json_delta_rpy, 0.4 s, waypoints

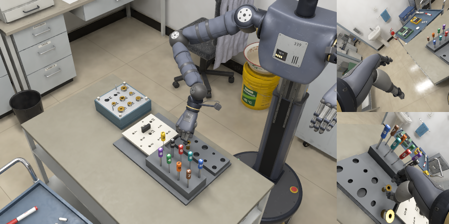R 492 -225 946, 0 0 -100, 99 13 0, 18, tips 15 24 124, 15 71 125, 6 43 74, -10 40 66, -21 39 60. L 458 256 1340, 0 0 -100, -98 19 0, 96, tips 15 12 123, 21 -106 124, 4 -106 125, -13 -107 122, -28 -104 102. Base. Camera 1413 362 2143, -58 -44 -69, -60 80 0

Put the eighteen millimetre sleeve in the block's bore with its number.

{"right": {"position": {"x": -0.6, "y": -1.0, "z": -8.7}, "rotation": {"roll": 0.1, "pitch": -0.1, "yaw": -0.1}, "thumb": {"thumb_x": 0.3, "thumb_y": 0.0, "thumb_z": 0.1}, "index": {"index_x": -0.1, "index_y": -0.1, "index_z": 0.0}, "middle": {"middle_x": 0.0, "middle_y": 0.2, "middle_z": -0.1}, "ring": {"ring_x": 0.0, "ring_y": 0.1, "ring_z": 0.0}, "little": {"little_x": 0.2, "little_y": -0.1, "little_z": 0.0}}, "left": {"position": {"x": -0.4, "y": -0.3, "z": 0.2}}}
